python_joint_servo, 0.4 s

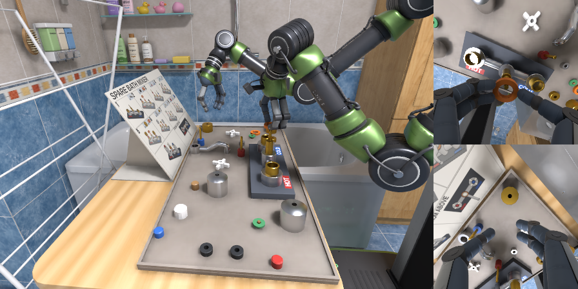R joints 10 38 85 33 -97 134, 691 -265 132, 0 0 -100, -67 -74 0, 35, tips 0 -27 145, 12 26 147, -12 26 147. L joints -22 21 119 31 -110 149, 490 -5 153, -1 1 -100, 31 -95 -1, 32, tips 0 26 129, 12 -23 131, -12 -23 131. Torso joints 533. Base. Camera 567 650 406, 11 -90 -43, -99 -11 -3
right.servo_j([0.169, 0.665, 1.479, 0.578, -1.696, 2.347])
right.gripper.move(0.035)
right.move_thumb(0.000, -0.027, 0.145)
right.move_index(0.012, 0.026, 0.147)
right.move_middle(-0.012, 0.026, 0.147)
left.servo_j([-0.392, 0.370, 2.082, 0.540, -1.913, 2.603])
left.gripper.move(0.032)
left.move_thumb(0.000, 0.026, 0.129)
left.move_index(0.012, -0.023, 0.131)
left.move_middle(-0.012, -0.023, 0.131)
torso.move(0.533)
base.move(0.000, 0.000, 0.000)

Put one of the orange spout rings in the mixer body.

right.gripper.move(0.036)
right.move_thumb(0.000, -0.027, 0.146)
left.servo_j([-0.395, 0.313, 2.042, 0.521, -1.836, 2.554])
left.gripper.move(0.017)
left.move_thumb(0.000, 0.023, 0.128)
left.move_index(0.012, -0.021, 0.130)
left.move_middle(-0.012, -0.021, 0.130)
